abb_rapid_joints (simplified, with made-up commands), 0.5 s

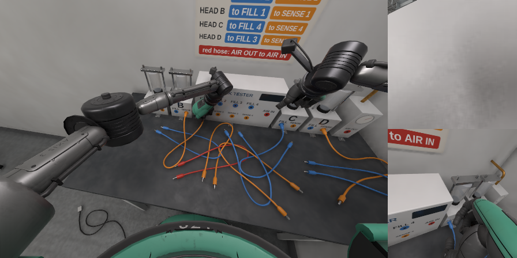R joints 106 77 -100 130 53 -89 114, 458 -303 1050, 22 15 -96, 57 -82 0, 13, tips 18 27 107, 17 67 108, 7 43 74, -10 40 66, -21 40 59. L joints 77 -5 -86 53 55 -95 154, 560 -51 889, 21 -31 -93, 1 -95 32, 0, tips 15 -36 105, 18 -57 107, 6 -45 62, -10 -44 56, -22 -42 51. Torso joints 300. Base. Head 0 47. Camera 107 1 1350, 63 0 -78, 0 -100 0
T_ROB_R: MoveAbsJ [106.2,76.9,-100.5,130.0,53.3,-88.5,114.0], v10, fine, tool0;
T_ROB_R: g_MoveTo 13.1;
T_ROB_R: Set_thumb [17.6,27.3,106.8];
T_ROB_R: Set_index [17.2,67.4,107.7];
T_ROB_R: Set_middle [6.7,43.3,73.8];
T_ROB_R: Set_ring [-9.6,40.1,65.7];
T_ROB_R: Set_little [-21.0,39.6,59.1];
T_ROB_L: MoveAbsJ [77.3,-4.7,-85.7,52.5,55.0,-95.3,153.8], v10, fine, tool0;
T_ROB_L: g_MoveTo 0.3;
T_ROB_L: Set_thumb [15.2,-35.7,105.1];
T_ROB_L: Set_index [18.5,-57.3,107.4];
T_ROB_L: Set_middle [6.3,-44.7,62.4];
T_ROB_L: Set_ring [-9.8,-43.6,56.1];
T_ROB_L: Set_little [-21.8,-41.8,51.0];
Set_torso [299.9];
Set_base [0.0,0.0,0.0];
Set_head [0.1,47.0];

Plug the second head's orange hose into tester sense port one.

T_ROB_R: MoveAbsJ [106.3,77.0,-100.4,130.2,53.3,-88.7,114.1], v10, fine, tool0;
T_ROB_R: g_MoveTo 13.2;
T_ROB_R: Set_thumb [17.6,27.4,106.8];
T_ROB_R: Set_index [17.1,67.9,107.5];
T_ROB_R: Set_middle [6.7,43.4,73.9];
T_ROB_R: Set_ring [-9.7,40.3,65.3];
T_ROB_R: Set_little [-20.8,39.6,59.1];
T_ROB_L: MoveAbsJ [76.8,-2.5,-85.4,57.0,54.8,-96.7,155.4], v40, fine, tool0;
T_ROB_L: g_MoveTo 0.0;
T_ROB_L: Set_thumb [21.0,-56.7,92.0];
T_ROB_L: Set_index [23.6,-36.4,92.3];
T_ROB_L: Set_middle [6.3,-44.7,62.5];
T_ROB_L: Set_ring [-10.1,-43.1,55.5];
T_ROB_L: Set_little [-21.6,-42.2,50.6];
Set_base [0.3,-0.2,0.0];
